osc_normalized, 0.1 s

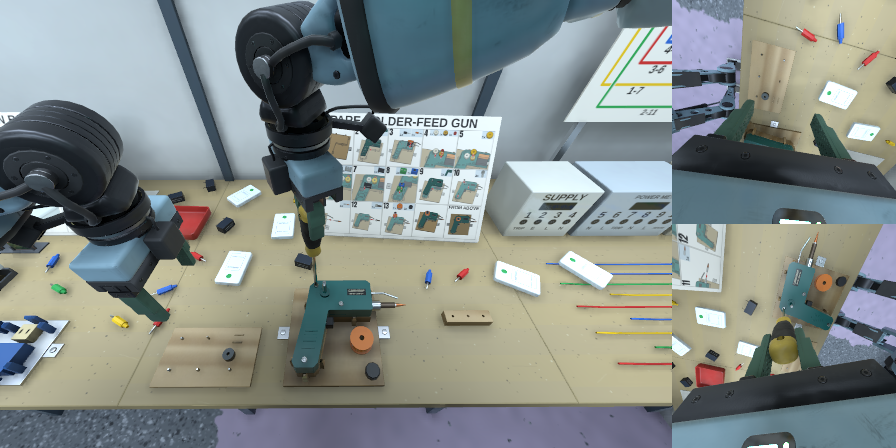R 464 36 237, 1 -1 -100, -88 -47 0, 31. L 397 235 178, 0 0 -100, 100 0 0, 80. Base. Head 0 45. Camera 201 0 497, 71 0 -71, 0 -100 0

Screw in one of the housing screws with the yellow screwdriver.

[-0.003, -0.002, 0.009, 0.003, 0.001, -0.146, 0.99, 0.000, 0.000, 0.000, 0.000, 0.000, 0.000, -0.45, 0.000, 0.000, 0.000, 0.000, 0.000]
